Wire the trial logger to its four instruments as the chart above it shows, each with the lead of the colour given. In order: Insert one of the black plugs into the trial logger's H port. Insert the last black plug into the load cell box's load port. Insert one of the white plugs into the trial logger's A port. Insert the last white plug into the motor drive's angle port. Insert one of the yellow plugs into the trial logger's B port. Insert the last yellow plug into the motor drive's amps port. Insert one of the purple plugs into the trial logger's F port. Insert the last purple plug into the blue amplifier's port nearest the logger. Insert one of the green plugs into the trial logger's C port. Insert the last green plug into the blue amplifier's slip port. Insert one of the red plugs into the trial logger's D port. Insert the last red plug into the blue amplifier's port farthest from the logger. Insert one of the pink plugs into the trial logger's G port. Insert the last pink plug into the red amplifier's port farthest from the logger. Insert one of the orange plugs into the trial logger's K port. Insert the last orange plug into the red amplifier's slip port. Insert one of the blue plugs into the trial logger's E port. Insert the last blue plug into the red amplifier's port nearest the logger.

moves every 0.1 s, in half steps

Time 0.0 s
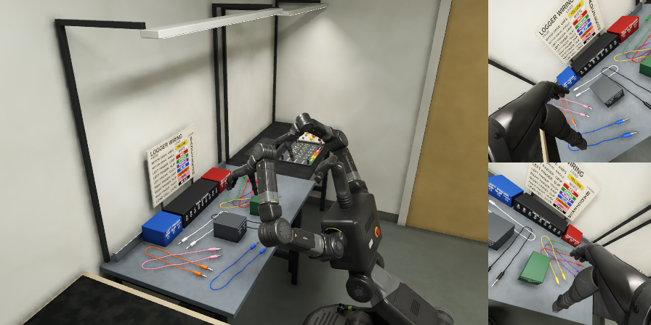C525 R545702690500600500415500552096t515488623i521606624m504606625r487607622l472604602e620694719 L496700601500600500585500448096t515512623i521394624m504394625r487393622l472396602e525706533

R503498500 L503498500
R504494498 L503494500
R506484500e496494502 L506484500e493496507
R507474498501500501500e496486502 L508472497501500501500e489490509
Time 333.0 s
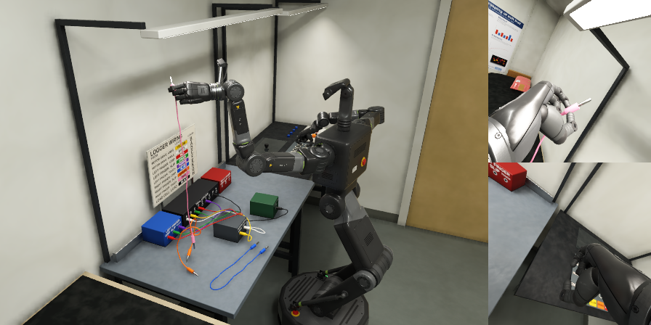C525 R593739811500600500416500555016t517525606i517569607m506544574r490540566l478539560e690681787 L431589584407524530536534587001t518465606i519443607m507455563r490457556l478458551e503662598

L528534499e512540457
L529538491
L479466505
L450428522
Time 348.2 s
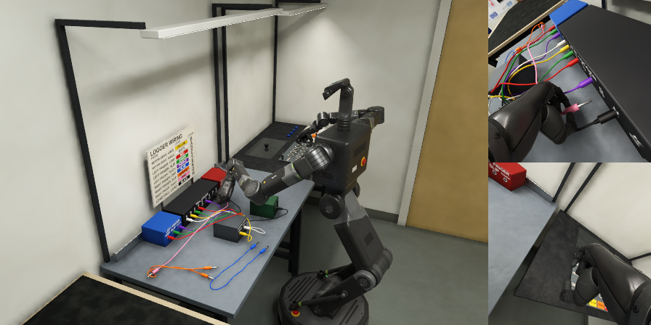C525 R592740812500600500416500555016t517525606i517569607m506544574r490540566l478539560e690681787 L465778704490598518541488590001t517465606i519444607m507455563r490457556l478458551e512730647

L497498500t504478487i505520486
hold
hold
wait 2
L500498494
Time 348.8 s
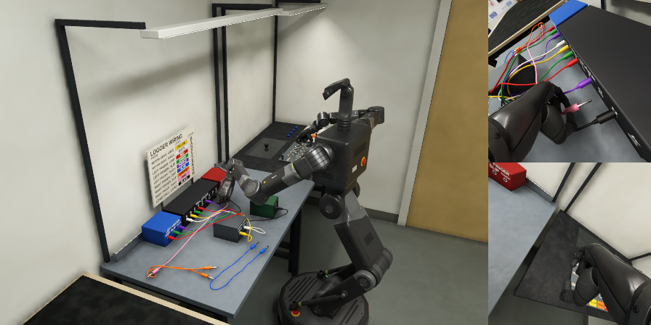C525 R593740812500600500416500555016t517525606i517569607m506544574r490540566l478539560e690681787 L465778704489598518541488590001t518465606i519443607m507455563r490457556l478458551e512730647

L500498492
hold
hold
hold
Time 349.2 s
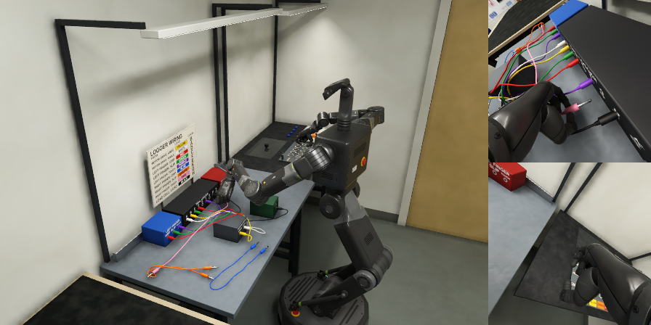C525 R593740812500600500416500555016t517525606i517569607m506544574r490540566l478539560e690681787 L465778703489598518541488590001t518465606i519443607m507455563r490457556l478458551e512730646

L493498505
L488498508
L483496509500498503500
L483496509
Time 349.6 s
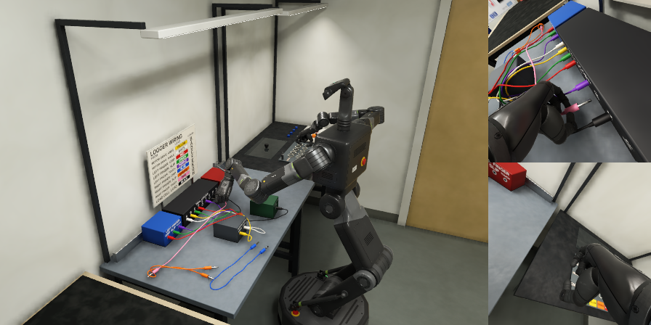C525 R593740812500600500416500555016t517525606i517569607m506544574r490540566l478539560e690681787 L463778705488598518540488591001t518465606i519443607m507455563r490457556l478458551e512729648

L483498507501498501500t503477485i505521485
L485498505
L485498505
L488498505
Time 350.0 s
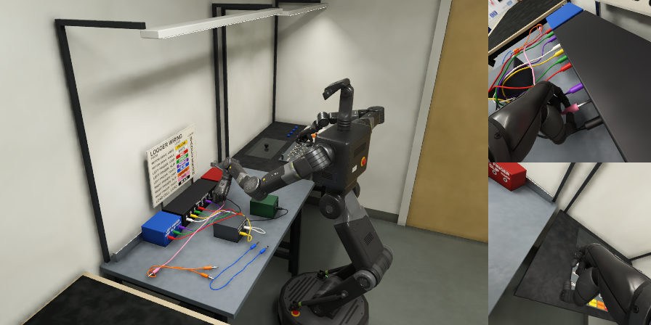C525 R593740812500600500416500555016t517525606i517569607m506544574r490540566l478539560e690681787 L459778707488598518540488591001t517465605i519443607m507455563r490457556l478458551e511727651

L490498502
hold
hold
hold
L493500502
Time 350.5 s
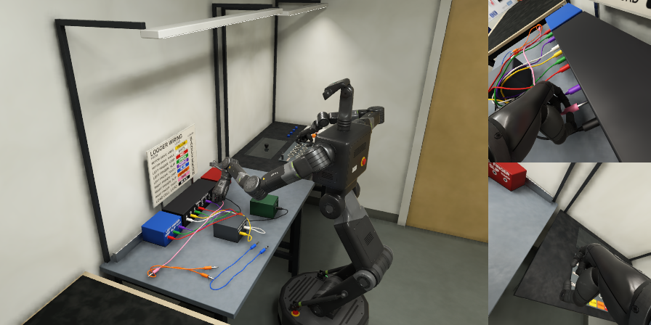C525 R593740812500600500416500555016t517525606i517569607m506544574r490540566l478539560e690681787 L459777707488598518540488591001t517465605i519443607m507455563r490457556l478458551e511727652

L488500505
L486500506
L485500505
hold
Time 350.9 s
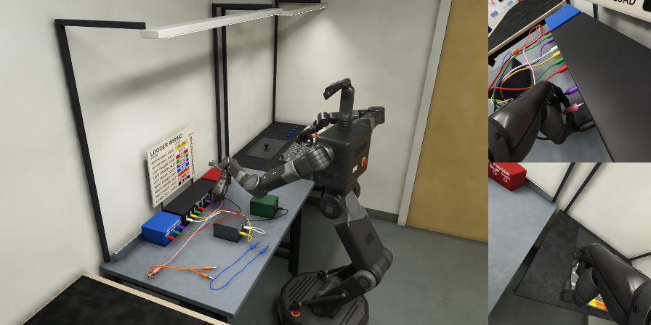C525 R593740811500600500416500555016t517525606i517569607m506544574r490540566l478539560e690681787 L457777708488598518539488591001t517465605i519443607m507455563r490457556l478458551e511726655

hold
hold
hold
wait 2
Lt503482490i504517490
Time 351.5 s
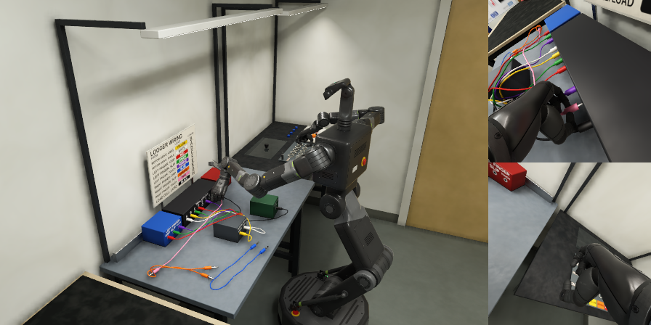C525 R593740811500600500416500555016t517525606i517569607m506544574r490540566l478539560e690681787 L457777709488598518539488591001t517465605i519443607m507455563r490457556l478458551e511725655

Lt501494497i501507497
Lt500501500i500501500
Li500499499
Lt500502499i500499499
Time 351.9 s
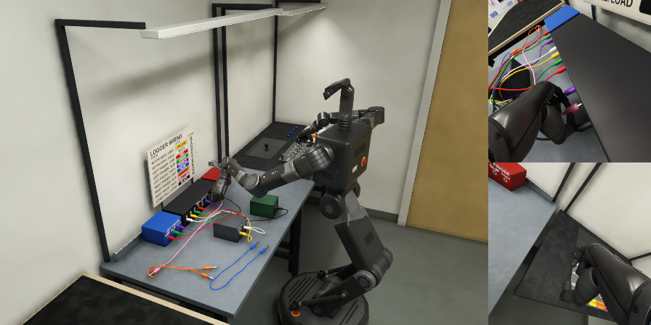C525 R593740811500600500416500555016t517525606i517569607m506544574r490540566l478539560e690681787 L457777709488598518539488591003t517466606i518442608m507455563r490457556l478458551e511725655

Lt500502499i500498499
Lt500505501i499495500m500501502r500501501l500501501
Lt500505501i499493500m500501505r500501502l501503503
Lt500505501i499492501m500502507r500502506l500501504
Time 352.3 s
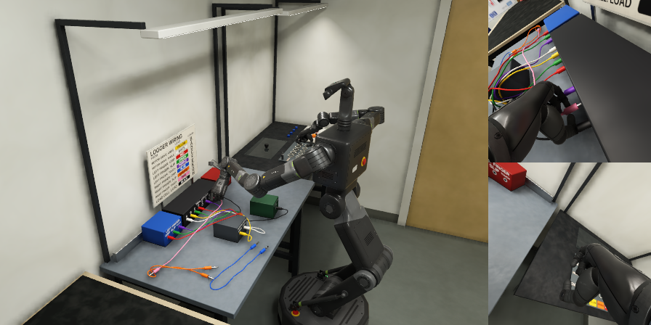C525 R593740812500600500416500555016t517525606i517569607m506544574r490540566l478539560e690681787 L456777709488598518540488591007t517470606i518440607m507456565r490458557l478459552e511725655

Li499493501m500501507r500501504l501502504
Li499493502m500500506r501503504l501501505
L502500491499500499500i499493502r501502503
L509496487497500500500r500501503l501500504
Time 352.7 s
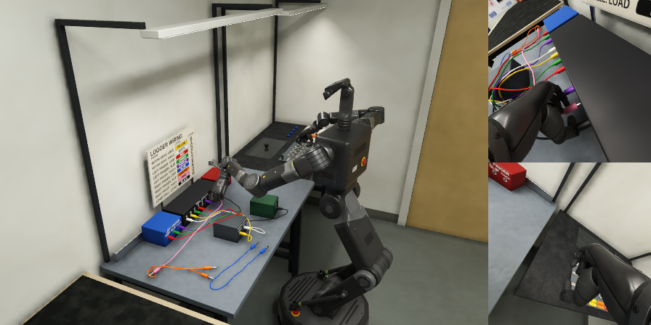C525 R593740812500600500416500555016t517525606i517569607m506544574r490540566l478539560e690681787 L457777710488598518540488591011t517473606i518437607m507457573r491461562l479461557e511725655

L515496484496502502500t500499501i499494502m500500501l500500502
L519498482493502502500t500497500r500500502
L523500483493502502500i499497501r500499502
L522500485493502502500e498504487
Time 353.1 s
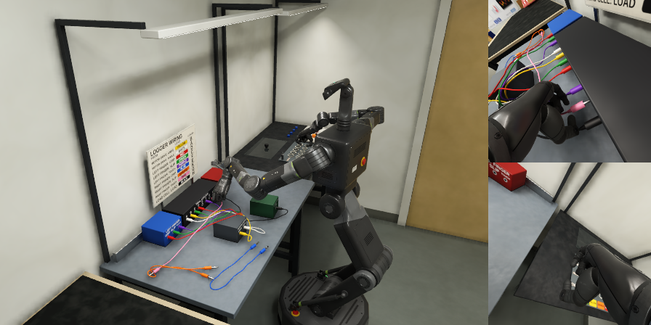C525 R592740812500600500416500555016t517525606i517569607m506544574r490540566l478539560e690681787 L460776707486598514541493591012t517471607i517432608m507457574r490461565l478461559e511727652

L514500491i499500500
Li500501500
L501498499500500500500i500502500
Lt500499500i500503500
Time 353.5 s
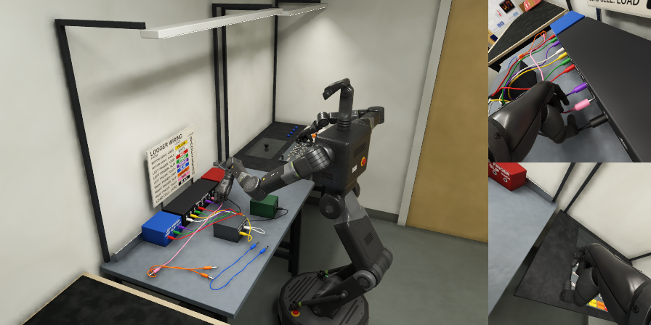C525 R592740812500600500416500555016t517525606i517569607m506544574r490540566l478539560e690681787 L462776706486598512542495591011t517470606i517433609m507457574r490460566l478461559e511727651

Lt500497500i501506499
Li501506499
Li501506499
Lt500498500i500505500
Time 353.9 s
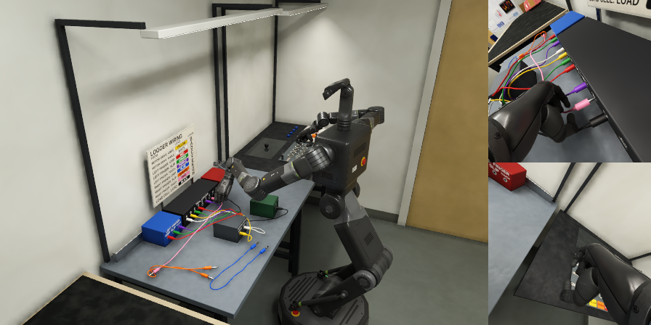C525 R593740812500600500416500555016t517525606i517569607m506544574r490540566l478539560e690681787 L462776706486598512542495591005t517468606i518439608m507457574r490460566l478461559e511727651

Li500504500
Lt500498500
Lt500497500i500502500
Lt500497500
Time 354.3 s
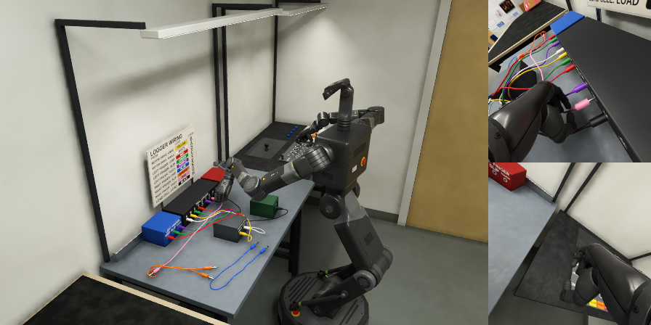C525 R593740812500600500416500555016t517525606i517569607m506544574r490540566l478539560e690681787 L462776706486598512542495591000t517465607i518443608m507457574r490460566l478461559e511727651

Lt500499499i500502499
Lt501495496i501507496m500500498r500500498l501499498
Lt500501500i500501500m500500501r499500500l501500500
Lt501497499i501503499m500500499r500500499l500500499
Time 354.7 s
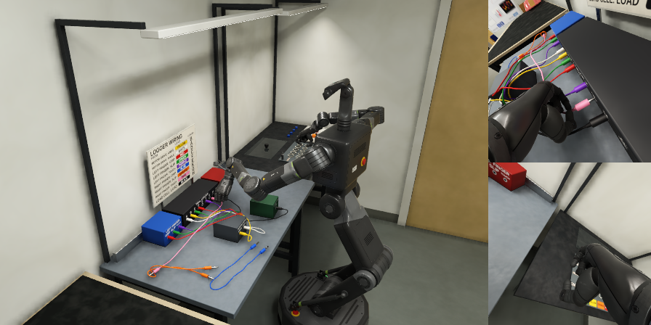C525 R593740812500600500416500555016t517525606i517569607m506544574r490540566l478539560e690681787 L462776706486598512542495591000t518462604i519447606m507457573r490460565l479461558e511727651

Lt500501502i499496502m499500502r500500501l500500501
Ll500500501
Lm500500501
hold
hold
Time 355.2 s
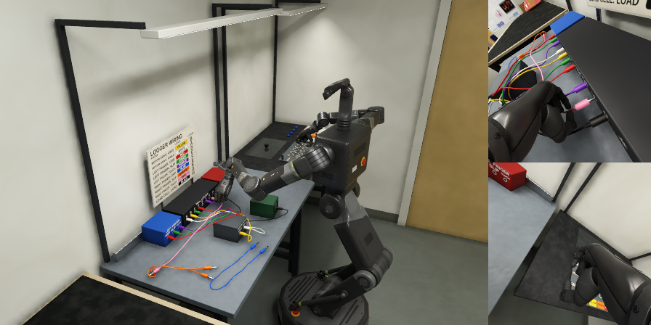C525 R593740812500600500416500555016t517525606i517569607m506544574r490540566l478539560e690681787 L462776706486598512542495591000t518462606i519443608m506457574r490460566l479461560e511727651

L493498502
L486498504
L483498507
L483498504
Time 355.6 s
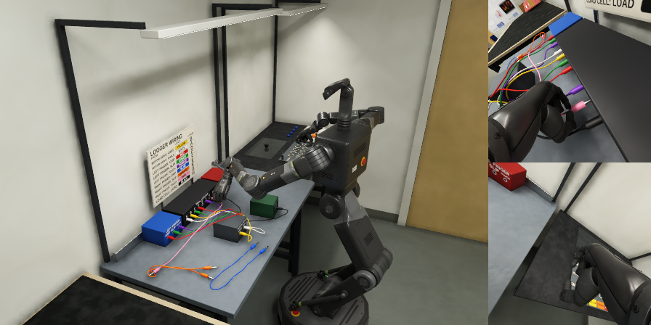C525 R593740812500600500416500555016t517525606i517569607m506544574r490540566l478539560e690681787 L459776707486598512542495591000t517462606i518443608m507457574r490460566l479461560e511726653

L483498507
L481498507
L475498510
L472498510i500501500
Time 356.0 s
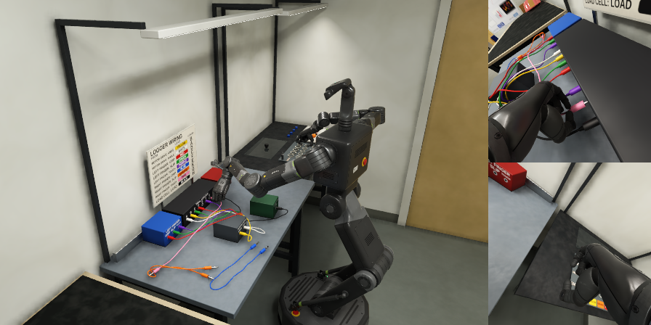C525 R593739811500600500416499555016t517525606i517569607m506544574r490540566l478539560e690681787 L458776708486598512542495591000t517462606i518443608m507457574r490460566l479461560e511725655

hold
L483500507
L489500503t502500501
hold
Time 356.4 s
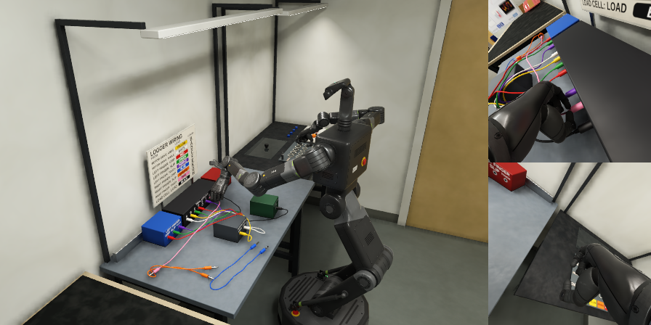C525 R593740811500600500416500555016t517525606i517569608m506544574r490540566l478539560e690681787 L456776708486598512542495591000t517462606i518443608m507457574r490460566l479461560e511724657

hold
L499500499
L504500496
L505500494t502501500i500501500
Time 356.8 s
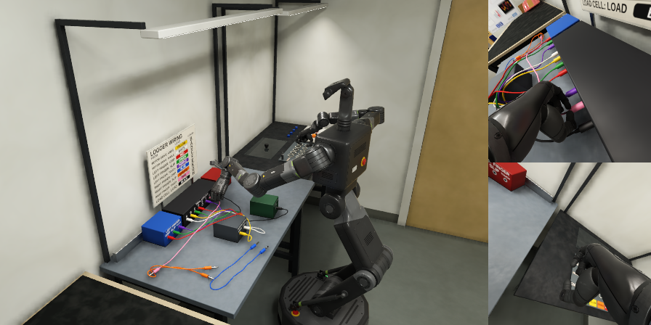C525 R592740812500600500416500555016t517525606i517569607m506544574r490540566l478539560e690681787 L457776708486598512542495591000t518462607i519444608m507457574r490460566l479461560e511725656

Lt502501500
L503498497i500499500
Li500499500
Lt499500500
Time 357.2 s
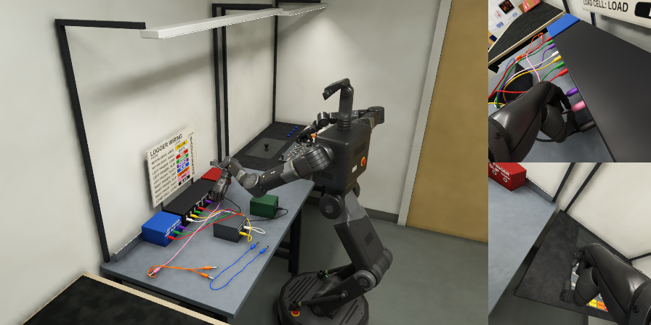C525 R593740812500600500416500555016t517525606i517569607m506544574r490540566l478539560e690681787 L457776708486598512542495591000t519463607i519443608m507457574r490460566l479461560e511725655

Lt498499500
Lt498503500i499497500
Lt499509501i499492500
Lt500509500i499492500
hold
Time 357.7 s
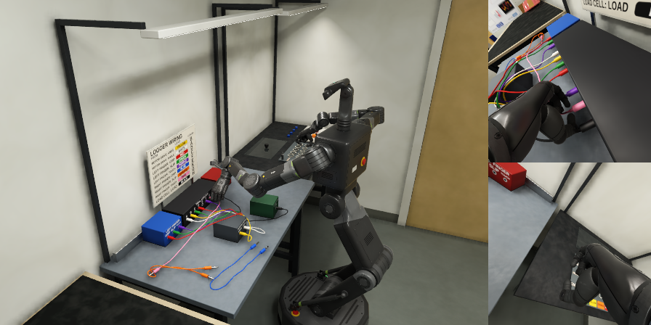C525 R593740812500600500416500555016t517525606i517569607m506544574r490540566l478539560e690681787 L457776708486598512542495591008t517470607i518438608m507457574r490460566l479461560e511725655

Lt500502499i499496500
hold
L498498496i500497501
L501492496
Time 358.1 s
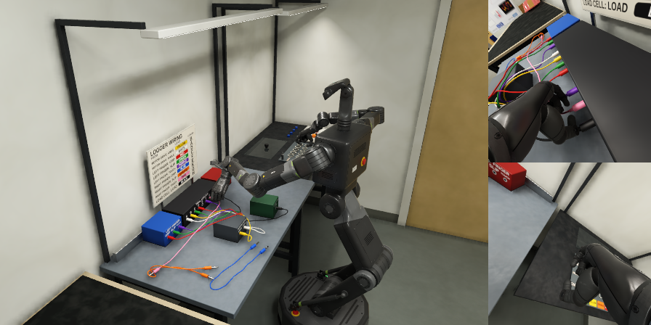C525 R593740812500600500416500555016t517525606i517569607m506544574r490540566l478539560e690681787 L457776708486598512542495591011t517472606i518435607m507457574r490460566l479461560e511725655

L503482494i500497501
L507468495i499498500
L510454495t499503500i499497499
L512440495
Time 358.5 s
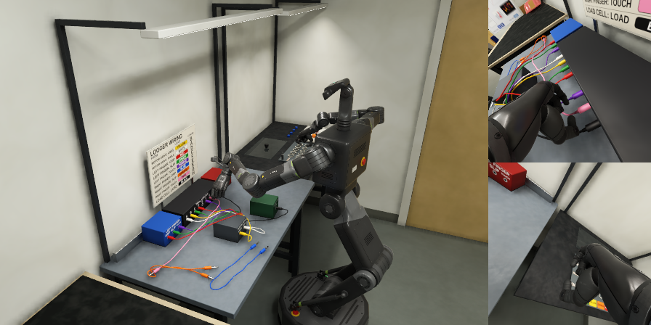C525 R592740812500600500416500555016t517525606i517569607m506544574r490540566l478539560e690681787 L459769707486598512542495591014t517473606i517432608m506457574r490460566l479461560e510724654

L514434494t500503500i500499500e471462479
L514436494e456434474
L512446489e455424475
L509462490e469440483
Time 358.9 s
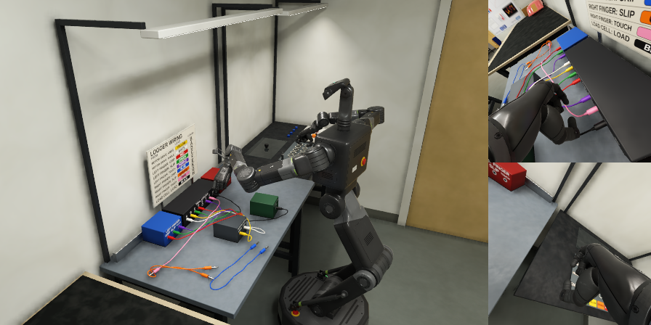C525 R592740812500600500416500555016t517525606i517569607m506544574r490540566l478539560e690681787 L461757706485598512542495591016t517475606i517431608m506457574r490460566l479461560e503714649

L507474493e481460491
L503486497e491480498
hold
hold
hold
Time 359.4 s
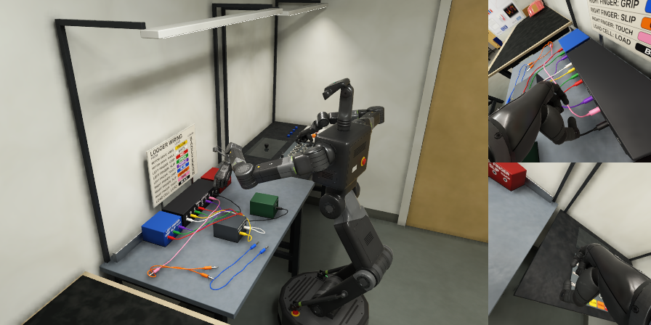C525 R593740812500600500416500555016t517525606i517569607m506544574r490540566l478539560e690681787 L462755706486598512542495591016t517475606i517431608m506457574r490460566l479461560e500708648

B499504500
B497515499
B493530499
B490543498
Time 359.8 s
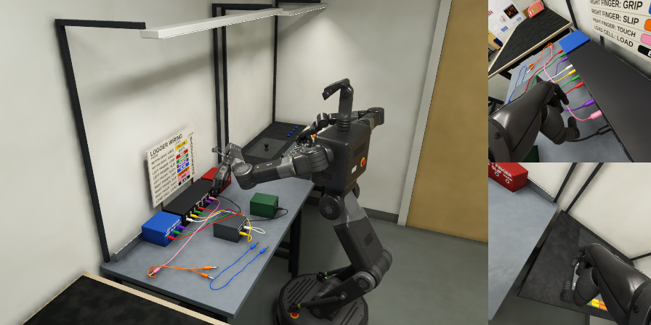C525 R591741807500600499416500555016t517525606i517569607m506544574r490540566l478539560e688681781 L460755702485598512542496591016t517475606i517431608m506457574r490460566l479461560e497708642

B488551497
B488554497
B488551498
B490543498
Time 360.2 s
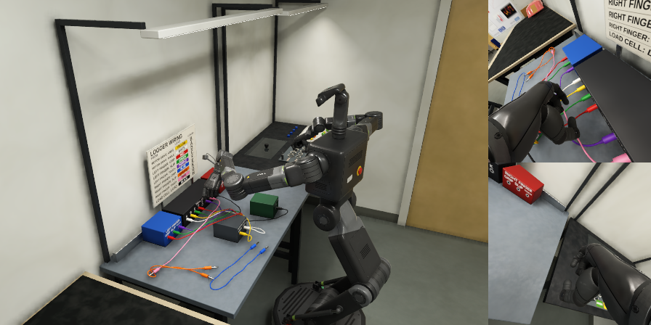C525 R581739784500600501417500555016t517525606i517569607m506544574r490540566l478539560e679681760 L449755679486598513543494590016t517475606i517431608m506457574r490460566l479461560e487708622

L506496508 B493529498
B497513499
hold
hold
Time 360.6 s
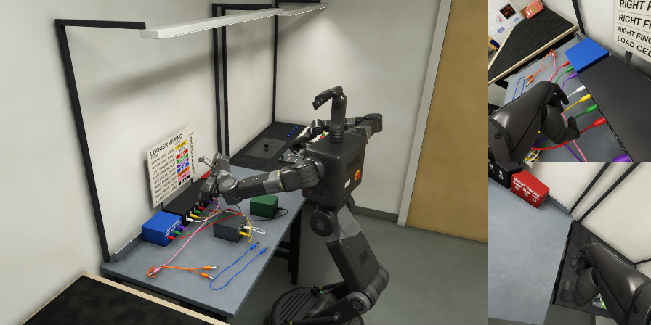C525 R578739777500600501417500556016t517525606i517569607m506544574r490540566l478539560e676681752 L446755673486598513543494590016t517475606i517431608m506457574r490460566l479461560e484708616

hold
hold
hold
hold
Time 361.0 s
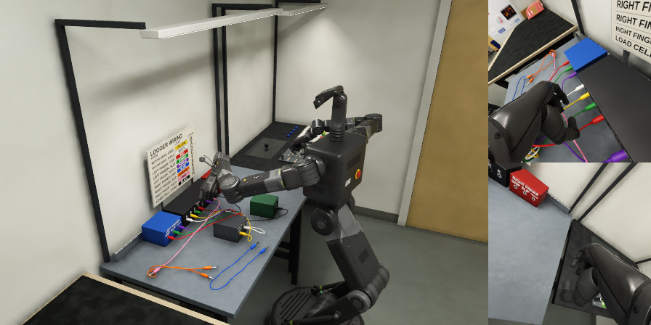C525 R578740778500600500417500556016t517525606i517569607m506544574r490540566l478539560e676681752 L446755674486598512543495590016t517475606i517431608m506457574r490460566l479461560e484708615

hold
hold
hold
hold
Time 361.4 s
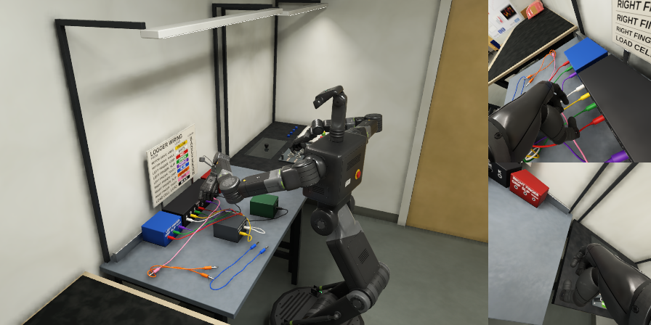C525 R578740778500600500417500556016t517525606i517569607m506544574r490540566l478539560e676681752 L447755674486598512543495590016t517475606i517431608m506457574r490460566l479461560e484708616

L495500485500506500500
L488502468499514499500
L480506444497526497500
L472508429497538494500
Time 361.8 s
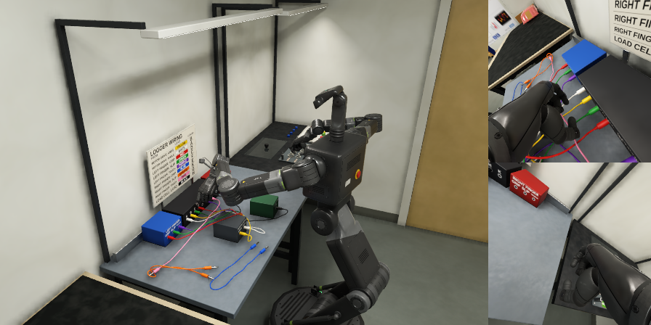C525 R578740778500600500417500556016t517525606i517569607m506544574r490540566l478539560e676681752 L445756669488598512552495586016t517475606i517431608m506457574r490460566l479461560e483708609

L463512407494548495500
L458514392494556495500e496476370
L456514382493560496500e507468358
L457512383493560496500e518464363
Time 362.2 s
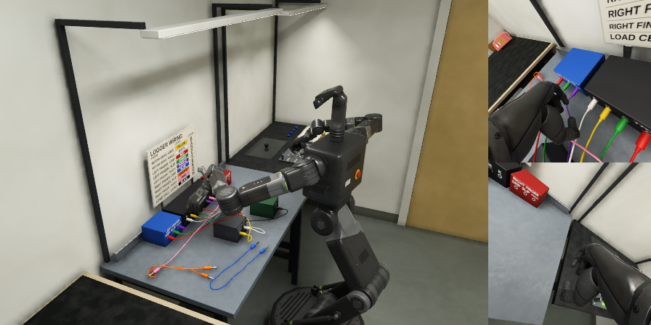C525 R578740778500600500417500556016t517525606i517569607m506544574r490540566l478539560e676681752 L436759648496599511579496561016t517475606i517431608m506457574r490460566l479461560e482704583

L460512383494560497500e529462370
L460508383496560499500e538458378
L460510383494560500500e544454389
L459512385496560502500
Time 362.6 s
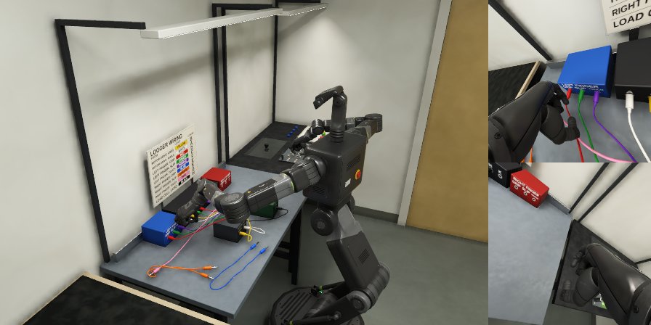C525 R578740778500600500417500556016t517525606i517569608m506544574r490540566l478539560e676681752 L429761627501600507596497528016t517475606i517431608m506457574r490460566l479461560e489696558

L456520388496560502500
L455524395496560502500
L455526406497554503500
L456526417497548503500
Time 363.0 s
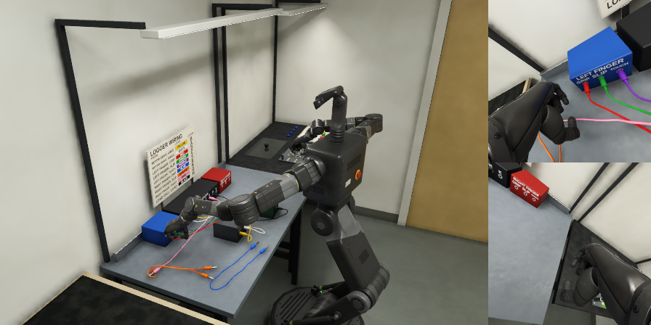C525 R579739778500600500417500556016t517525606i517569607m506544574r490540566l478539560e676681752 L420766603503600503598498481016t517475606i517431608m506457574r490460566l479461560e496690546

L461528427497542503500
L463524434497538503500
L467522441499536504500
L474516455499528504500
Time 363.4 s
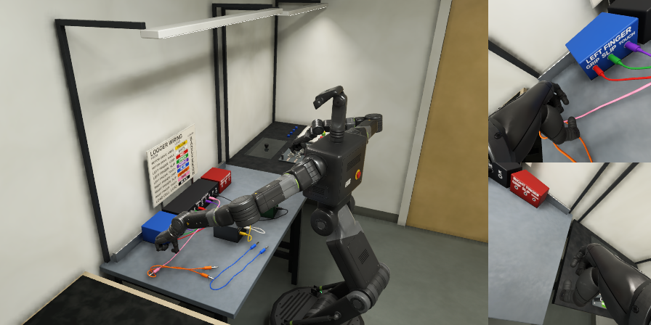C525 R578740778500600500417500556016t517525606i517569607m506544574r490540566l478539560e676681752 L413771590502600501591499458016t517475606i517431608m506457574r490460566l479461560e497691546

L481512467499520504500
L491506486499512501500
hold
hold
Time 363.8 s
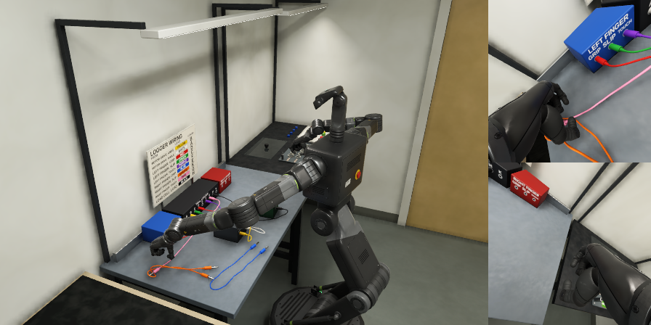C525 R578739778500600500417500556016t517525606i517569607m506544574r490540566l478539560e676681752 L409773584500600500585500447016t517475606i517431608m506457574r490460566l479461560e496693547

hold
hold
hold
L502498504
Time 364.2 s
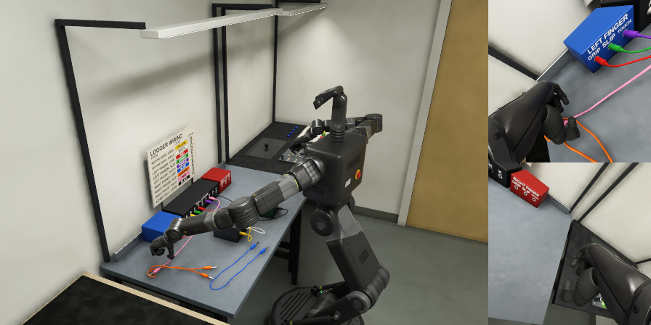C525 R578740778500600500417500556016t517525606i517569607m506544574r490540566l478539560e676681752 L410773584500600500585500447016t517475606i517431608m506457574r490460566l479461560e496693547

hold
hold
hold
L502502504
L505508510
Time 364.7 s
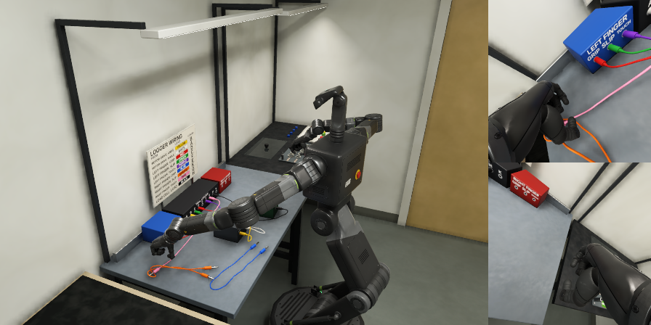C525 R578740778500600500417500556016t517525606i517569607m506544574r490540566l478539560e676681752 L410774585500600500585500447016t517475606i517431608m506457574r490460566l479461560e496693547

L509518517
L511524521
L511528523
L511530521
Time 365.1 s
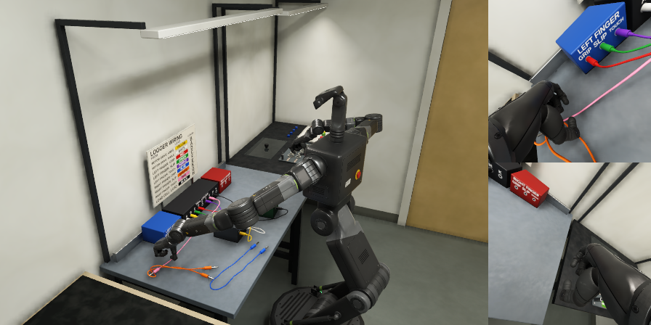C525 R578740778500600500417500556016t517525606i517569607m506544574r490540566l478539560e676681752 L412778588500600500585500447016t517475606i517431608m506457574r490460566l479461560e495695549

L506532514500498500500
L505534507t500497500i500503500
L502528504i500503499
L500518500t500492498i501508497m500500498r500500498l500500498
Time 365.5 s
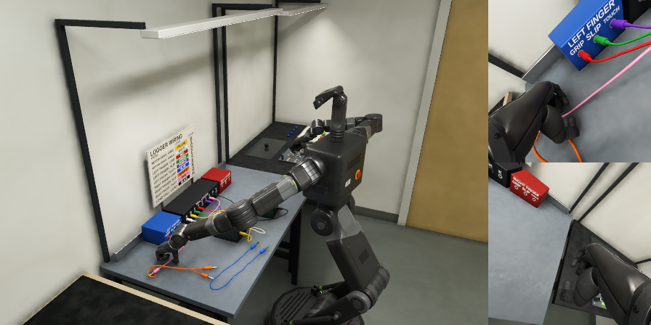C525 R578740778500600500417500556016t517525606i517569607m506544574r490540566l478539560e676681752 L413785590500600500585500447013t517473606i517433608m506457574r490460566l479461560e495698551

L499506501t500500499i500502500m500499500r500500501l501500500
Lt501495498i501505498m500500498r500500499l500500499
Lt500503502i499497502m500500501r500500501l500500501
Lt500498502i500503502
Lt500498502i500503502
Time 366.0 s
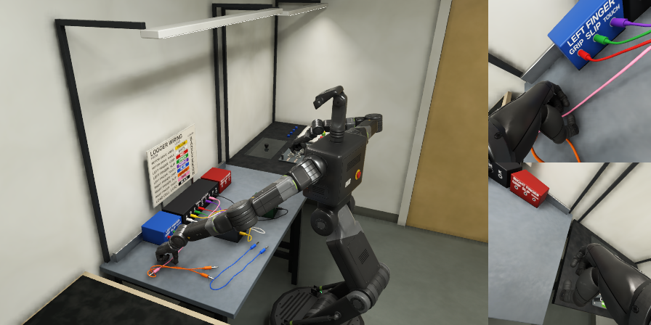C525 R578740778500600500417500556016t517525606i517569607m506544574r490540566l478539560e676681752 L413786590500600500585500447008t518470606i518437606m507457573r490460565l478461559e494699551

Lt500497500
Lt500496499i501505500
Lt500496500i501505500
Lt500497500
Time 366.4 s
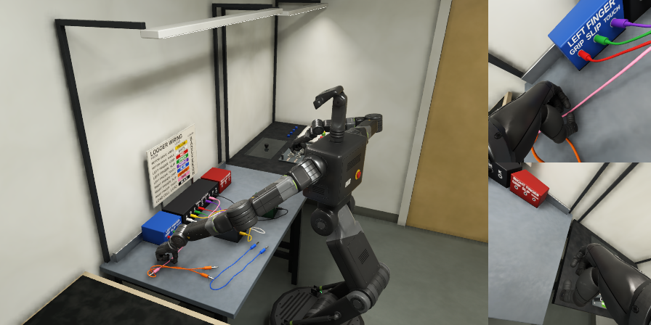C525 R578740778500600500417500556016t517525606i517569607m506544574r490540566l478539560e676681752 L412786590500600500585500447001t518466606i519443608m507457574r490460566l478461559e494699551

Lt500498500i500505500
L503502500t500498500i500504500
Lt500497500i500504500
Lt500497500i501504500
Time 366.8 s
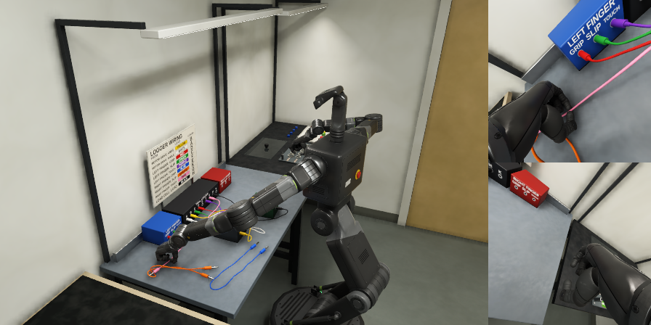C525 R579740778500600500417500556016t517525606i517569607m506544574r490540566l478539560e676681752 L412786590500600500585500448000t518463607i519447608m507457574r490460566l478461559e495699551

Lt500496500
Lt500495500i501505499
Lt500498499
Lt501491494i502509494m500500499r500500499l501500499
